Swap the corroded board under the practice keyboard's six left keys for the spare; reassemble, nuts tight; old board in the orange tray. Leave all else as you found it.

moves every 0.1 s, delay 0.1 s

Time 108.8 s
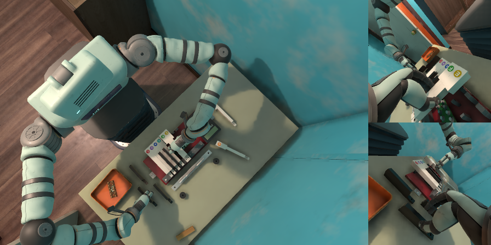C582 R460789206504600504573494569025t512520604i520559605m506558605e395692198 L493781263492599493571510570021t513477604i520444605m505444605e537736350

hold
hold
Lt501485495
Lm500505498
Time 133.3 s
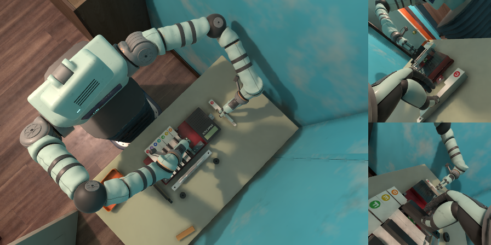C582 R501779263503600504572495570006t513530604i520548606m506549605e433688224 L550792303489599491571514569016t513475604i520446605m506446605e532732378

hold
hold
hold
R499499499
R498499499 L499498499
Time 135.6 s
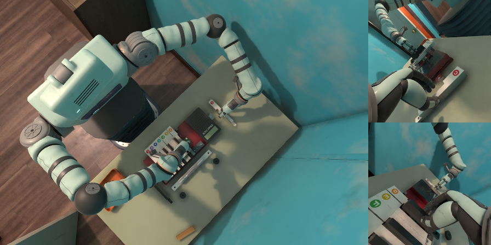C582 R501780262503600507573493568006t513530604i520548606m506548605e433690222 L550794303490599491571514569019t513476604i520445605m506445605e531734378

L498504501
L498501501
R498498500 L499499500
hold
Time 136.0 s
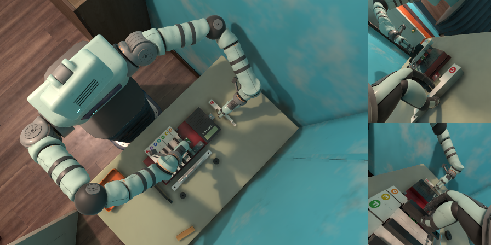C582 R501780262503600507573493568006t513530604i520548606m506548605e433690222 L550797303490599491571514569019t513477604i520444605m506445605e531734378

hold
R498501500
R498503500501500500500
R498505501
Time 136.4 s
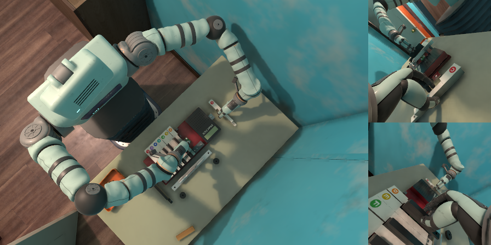C582 R501781262503600507573493568006t513530604i520548606m506548605e433690222 L550797303490599491571514569019t513477604i520444605m506445605e531735377

R498507501
R498507501
R498505500
R499503499
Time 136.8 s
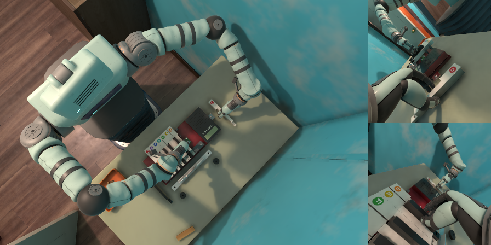C582 R501784262503600508573493568006t513530604i520548606m506548605e433694220 L550797303490599491571514569019t513477604i520444605m506445605e531735377

R500502499
R500501500
R499501500
R498500500
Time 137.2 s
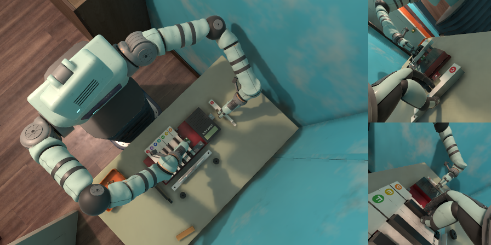C582 R501786262503600508573493568006t513530604i520548606m506548605e434695220 L550797303490599491571514569019t513477604i520444605m506445605e531735377

hold
hold
Rt502512496i499493498m499494498 Lt500498500i500501500m500502500
Rt501504499i500498499m500498499 Lt500495500i500503500m500504500
Rt500499500i500501500m500501500 Lm500504500
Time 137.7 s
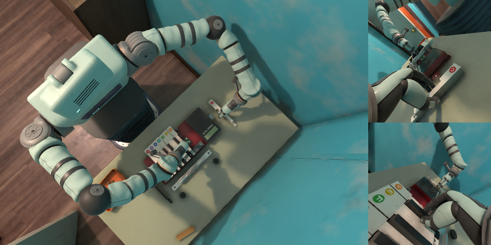C582 R501786262503600508573493568006t513530604i520548606m506549605e434695220 L550797303490599491571514569019t513476604i520445605m506445605e531735377

Rt500498500 Lt500496500i500503500m500505500
Rt500498500i499501500m500501500 Lt500496500i500503500m500505500
Rt500497500i499502500m500502500 Lt500501500i500504500m499500500
Rt500496500i500503499m500503499
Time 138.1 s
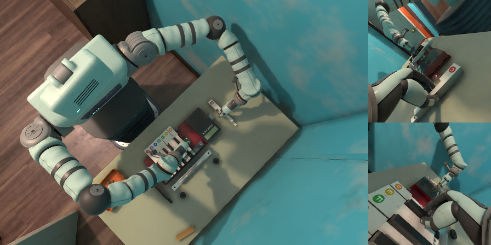C582 R501786262503600508573493568009t513529604i520550606m506551606e434695220 L550797303490599491571514569011t513472605i520448605m506450606e531735377

Rt500496500 Lt500496499i500499500m500503499
Ri500501500m500501500 Lt501489497i500502499m500506498
Rt500496500 Lt501483495i499505498m500508497
R498498500t500496501 L498497500t501483494i499507497m499509496
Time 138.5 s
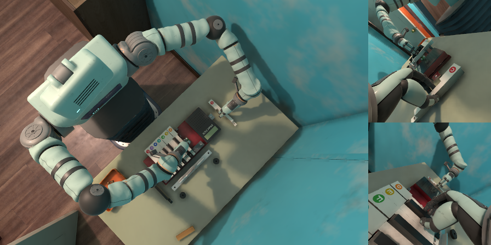C582 R501786262503600508573493568014t513527604i520553605m506553605e434695220 L550797303490599491571514569010t513472604i520449605m506450605e531735377

R498491499 L498491500
R498483497 L498483499
R494484491499499500500t500501500i500501500 L493472497i499506498
R490490483t500503500m499500500 L486465493
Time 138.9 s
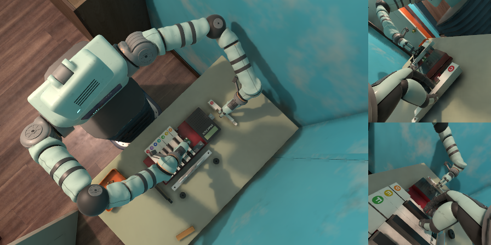C582 R501783262503600507573493568017t513523605i520552606m506553605e433692220 L550793303490599491571513570008t513471604i520449604m505450605e531733378

R486494473 L477467486e502484499
R483496465500500499500 L469473480e502488497
R481498458 L461481475e502495496
R479499456499499500500 L456488472e504501490
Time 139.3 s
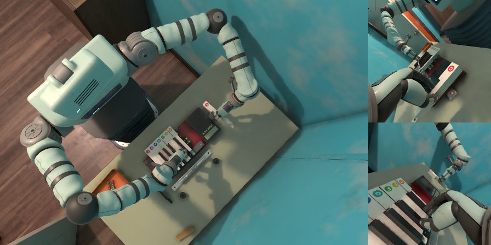C582 R495780250503600507573493568015t513526605i520553606m505553605e425690214 L541780297491599491571513569008t513471604i520449605m505450605e532725379

R478500455 L453494471
R479500455 L454496471499500501500
R480501456499500500500 L456499473
R481502459 L460500475
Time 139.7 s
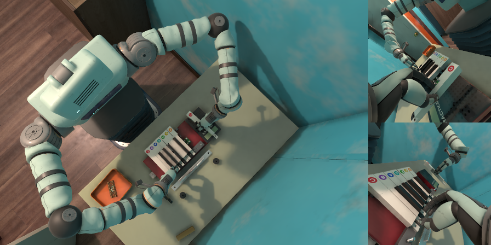C582 R487780231504600506572493569015t513526605i520553606m505553605e413692205 L522777285491599491571513569008t513471604i520449605m505450605e533727374

R483503465499499500500 L467501480
R485504471 L474502484
R489504478 L482505490
R492506485499500500500 L489506494
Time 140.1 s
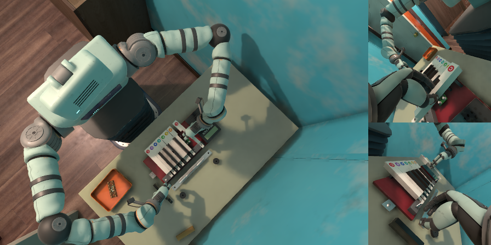C582 R479783213504600505571494570015t513526605i520553606m505553605e404696199 L506779275490599491571514569008t513471604i520449605m505450605e535732365

R495512492 L494504498
R498516497499500500500
R499511500
hold
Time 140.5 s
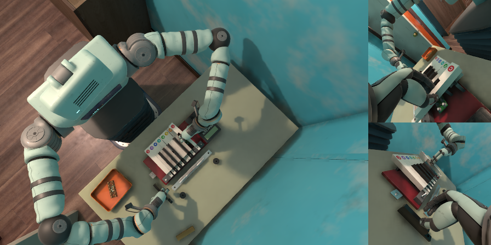C582 R477788210504600504571494570015t513526605i520553606m505553605e404700198 L504781274490599490571514569008t513471604i520449605m505450605e536733364

hold
hold
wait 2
L500499501
hold
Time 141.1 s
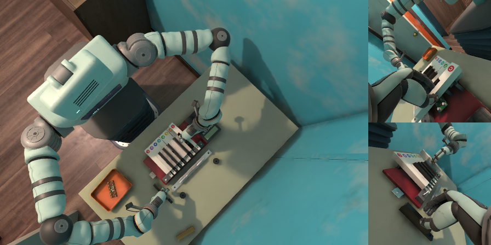C582 R477789210504600504571495570015t513526605i520553606m505553605e404700198 L504781274490599490571514569008t513471604i520449605m505450605e536733364

R499498501
L499499500
hold
Lt502486495m500510496
hold
Lt501486495
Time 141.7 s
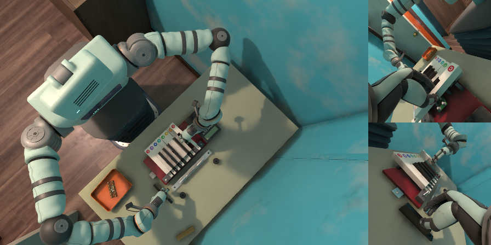C582 R477789210504600504571495570015t513526605i520553606m505553605e404700198 L505781274490599490571514569008t513471604i520449605m505451605e535733364

Lt499485495m499509496
hold
Lt498485494
hold
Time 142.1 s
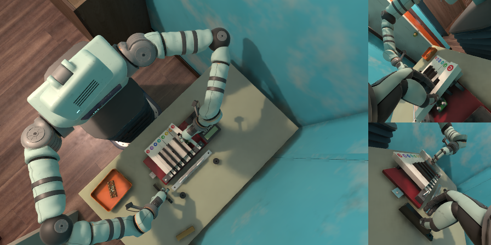C582 R477789210504600504571495570015t513526605i520553606m505553605e404700198 L505781274490599490571514569008t514471604i520449605m506451605e535733364

hold
hold
hold
R499501501t500498500i500501500m500501500 L499500501500503498500
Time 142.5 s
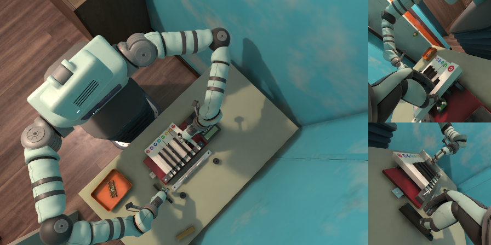C582 R477789210504600504571495570015t513526605i520553606m505553605e404700198 L505781274490599490571514569008t513471604i520450605m506451605e535733364

R500505501500501500500 L498501501500505497500
R500507501 L498502500501506497500
R499508500m500501500 L499502500501505497500
R498507500 L499501500500503497500
